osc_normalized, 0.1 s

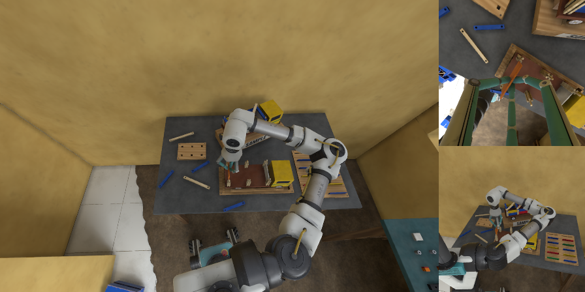R 432 -161 983, 0 2 -100, -23 -97 -2, 1, tips 0 -9 200, 5 3 199, -5 3 199. Base. Camera 102 -25 1816, 48 -13 -87, -26 -97 0

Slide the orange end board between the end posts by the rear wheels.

[0.002, 0.000, -0.016, 0.000, 0.000, 0.000, 0.99, 0.000, 0.000, 0.000, 0.000, 0.000, 0.000, 0.000, 0.000, 0.000, 0.000, 0.000, 0.000]
